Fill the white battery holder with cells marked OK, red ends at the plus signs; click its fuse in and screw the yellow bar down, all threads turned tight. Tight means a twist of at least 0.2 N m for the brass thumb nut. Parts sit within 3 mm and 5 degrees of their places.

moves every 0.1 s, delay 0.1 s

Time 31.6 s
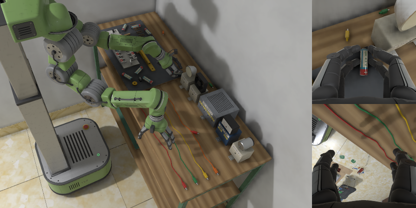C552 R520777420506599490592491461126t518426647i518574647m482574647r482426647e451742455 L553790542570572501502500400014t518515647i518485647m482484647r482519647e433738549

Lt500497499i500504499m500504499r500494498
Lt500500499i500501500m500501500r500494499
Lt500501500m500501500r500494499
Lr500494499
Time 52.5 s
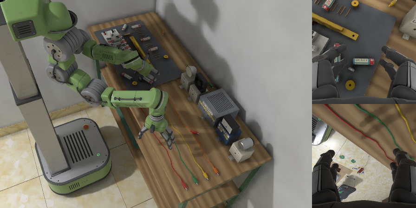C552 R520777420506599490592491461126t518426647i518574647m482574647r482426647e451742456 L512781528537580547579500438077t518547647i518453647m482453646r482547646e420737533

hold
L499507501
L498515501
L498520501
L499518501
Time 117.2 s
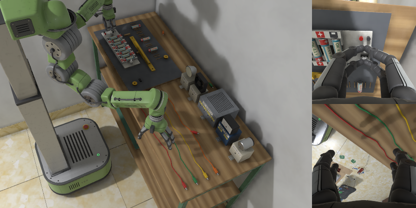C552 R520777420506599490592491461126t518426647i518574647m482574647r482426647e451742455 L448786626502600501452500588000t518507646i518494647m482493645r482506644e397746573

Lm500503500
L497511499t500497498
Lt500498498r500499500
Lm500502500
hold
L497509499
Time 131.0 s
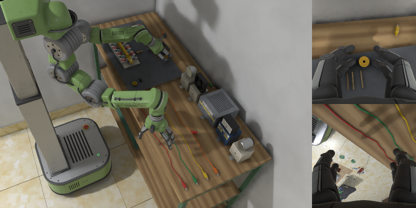C552 R520777420506599490592491461126t518426647i518574647m482574647r482426647e451743455 L539790575566572521531500405040t518528647i518472647m482472646r482528646e420741557

hold
hold
Lt500495500i500506500m500505500r500495500
Li500510500r500490500
Lt500495500i500505500r500496500
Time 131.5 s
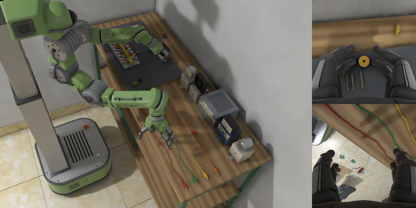C552 R520777420506599490592491461126t518426647i518574647m482574647r482426647e451743455 L539790575566572521531500405036t518526647i518474647m482474647r482526646e420741557

Lt500495500i500505500m500505500r500495500
L499499501t500495500i500503500m500505500r500497500
hold
Lt500497499i500505499m500504499r500495499
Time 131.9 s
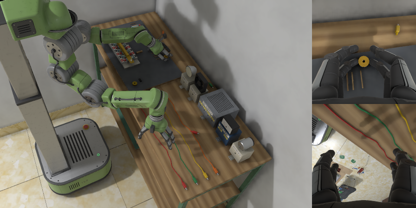C552 R520777420506599490592491461126t518426647i518574647m482574647r482426647e451743455 L539790575566572521531500405024t518520647i518480647m482479647r482521647e420741557

L499499500t500495498i500509497m500509497r500490497
Lt500493497i500512495m500513495r500486495
Lr500487495
Lt500503502i500494502m500502500r500499500
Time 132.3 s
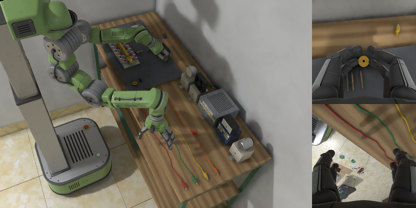C552 R520777420506599490592491461126t518426647i518574647m482574647r482426647e451743455 L539790575566572521531500405010t518515645i518488644m482480646r482519646e420741557

Lm500502501
hold
Lt500502501r500498500
Lt500501500m500504499
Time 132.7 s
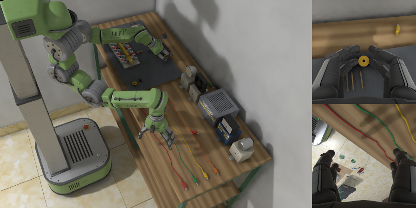C552 R520777420506599490592491461126t518426647i518574647m482574647r482426647e451743455 L539790575566572521531500405018t518517647i518483646m482480647r482520647e420741557

Lr500497500
Lm500504499
Lm500504499r500496499
Lr500495499
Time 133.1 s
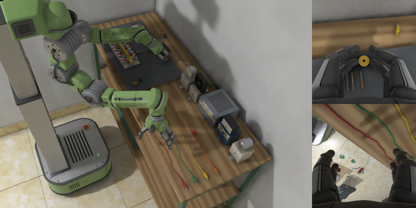C552 R520777420506599490592491461126t518426647i518574647m482574647r482426647e451743455 L539790575566572521531500405019t518518647i518483646m482480647r482520648e420741557

Lm500505498
Lr500495498
L499494500r500495498
L499485500r500494498
L497473501m500506498
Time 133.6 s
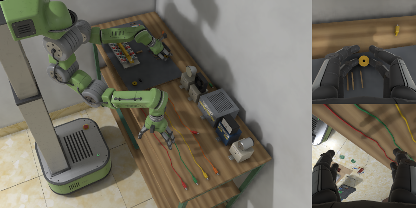C552 R520777420506599490592491461126t518426647i518574647m482574647r482426647e451743455 L539789575566572521531500405019t518518647i518483646m482481647r482520647e420741557

L495465503500499500500
L485466508500494500500r500493498
L469476515500488500500
L456487520500483500500
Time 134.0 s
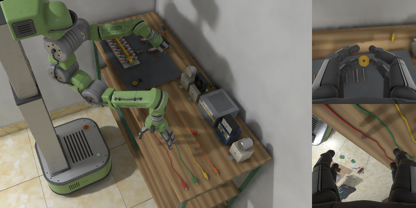C552 R521777420506599490592491461126t518426647i518574647m482574647r482426647e451743455 L535776577565572525535500407019t518518647i518482646m482481647r482520647e418739557

L450494523500480500500m500507498
L449498525500479501500r500492497
L449500525500478501500
L450500525501478500500
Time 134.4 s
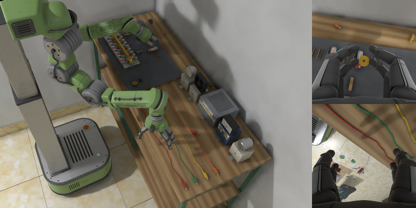C552 R520777420506599490592491461126t518426647i518574647m482574647r482426647e451743455 L515774588556572541559500419019t518518647i518482646m482481647r482519647e406741556

L449501524501478500500m500508498
L449500524500479501500r500492497
L449500525500479501500
L448500526500478501500
